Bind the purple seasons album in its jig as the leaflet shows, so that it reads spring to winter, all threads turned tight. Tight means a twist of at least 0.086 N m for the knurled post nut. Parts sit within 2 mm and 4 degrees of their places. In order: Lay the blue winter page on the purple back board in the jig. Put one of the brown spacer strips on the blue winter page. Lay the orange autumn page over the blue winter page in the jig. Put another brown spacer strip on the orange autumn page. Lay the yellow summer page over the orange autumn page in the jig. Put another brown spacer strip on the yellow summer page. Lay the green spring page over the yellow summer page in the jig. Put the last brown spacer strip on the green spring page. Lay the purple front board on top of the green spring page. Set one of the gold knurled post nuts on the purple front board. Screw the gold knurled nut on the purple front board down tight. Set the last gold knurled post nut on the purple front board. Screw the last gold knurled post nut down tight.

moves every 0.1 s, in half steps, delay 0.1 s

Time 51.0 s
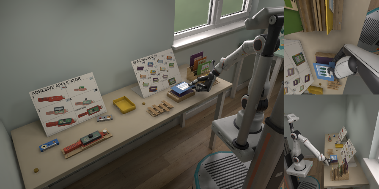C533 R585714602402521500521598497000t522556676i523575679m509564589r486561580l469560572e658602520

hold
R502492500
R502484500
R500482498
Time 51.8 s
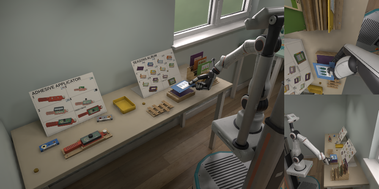C533 R585710602402522499522598497000t522556676i523575679m509564589r486561580l469560572e659602517

hold
R500498498503500497500
R500498498503500495500
R500502498503500497500
R500506498
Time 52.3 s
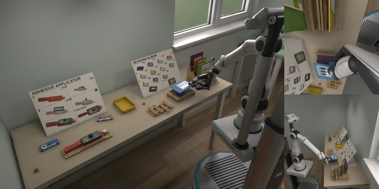C533 R585710602403524499524597499000t522556676i523575679m509564589r486561580l469560572e659602516

R500506498
R500504498
R502504500
R504504501
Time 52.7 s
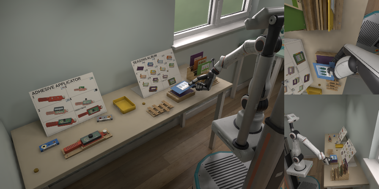C533 R585712601403524499524597499000t522556676i523575679m509564589r486561580l469560572e659602517

R504506501
R502506500
R500506500
R500506500
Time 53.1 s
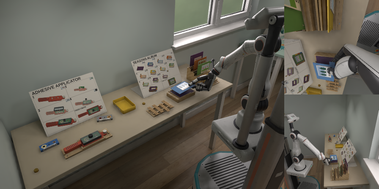C533 R585713602403524499524597499000t522556676i523575679m509564589r486561580l469560572e658602518

hold
hold
hold
R499500496504500493500
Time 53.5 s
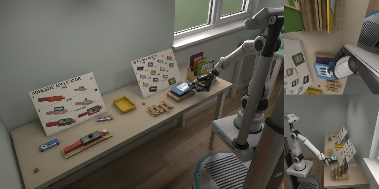C533 R585714602403524499524597499000t522556676i523575679m509564589r486561580l469560572e658602518

R497500495509500488500t507537483i509458478
R497498495512500486500
R497500495509500488500t505529489i506468485
R497500497506500491500t501510497i502489496
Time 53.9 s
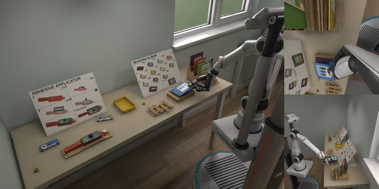C533 R585714601406533501533594506000t522556676i523575679m509564589r486561580l469560572e659602513

Rt500499500i500501500
Rt500499500i500501500
Rt500498500i500501500
Rt500498500i500501500
R500500498t500495500i499506499m500499502r500499502l500499502
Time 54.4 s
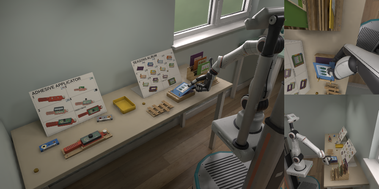C533 R585714601406535502535594507000t522553676i523578679m509564589r486561580l469560572e660602512

Rt500494500i499507499m500501505r500500505l500500504
Rt500496500i499505499m500499507r500499506l500498505
Rt500500501m500498511r500495506l501497508
R502498500t500501500i500499500r500496506l501498505
